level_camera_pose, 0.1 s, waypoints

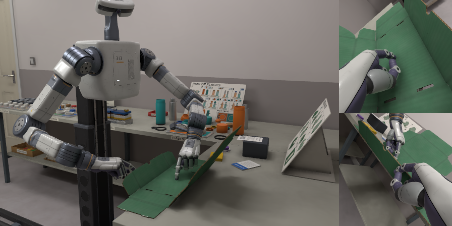R -169 466 1004, 45 89 9, 87 -46 19, 0, tips 33 78 95, 29 106 123, 6 40 64, -10 38 59, -22 37 54. L 64 473 1109, -2 100 -4, 35 5 94, 0, tips 33 -78 94, 28 -111 121, 6 -40 64, -10 -38 59, -22 -37 55. Base. Camera 1280, 0 20 98, 100 0 0
R458616501545589509587454519000t500500500i500500500m500500500r500500500l500500500 L516618527498600496535505594000t500500500i500500500m500500500r500500500l500500500 B500500500

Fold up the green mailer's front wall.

R466611495529595512588469536000i500507497r500499501l501500501 L516621528500600500535500594000t501499500i500511504
